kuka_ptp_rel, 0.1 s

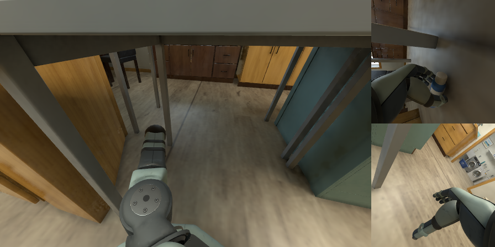R joints 163 63 38 118 78 2 -23, 449 -378 389, -1 0 -100, 92 -38 0, 81, tips 13 -10 103, 18 89 104, 3 90 105, -11 90 102. L joints 86 70 -5 59 0 15 -29, 197 785 21, -36 32 -88, -68 -73 1, 46, tips 13 -10 105, 18 -68 105, 3 -69 105, -11 -68 102. Torso joints 26. Base. Head 62 36. Camera 92 78 775, 38 71 -59, 88 -47 0

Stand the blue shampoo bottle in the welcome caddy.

L: GRIP(43.6)
L: SET_thumb({thumb_x -0.1, thumb_y -1.9, thumb_z 0.0})
L: SET_index({index_x 0.1, index_y 1.4, index_z 0.0})
L: SET_middle({middle_x -0.1, middle_y 1.8, middle_z 0.0})
L: SET_ring({ring_x 0.0, ring_y 1.7, ring_z 0.0})
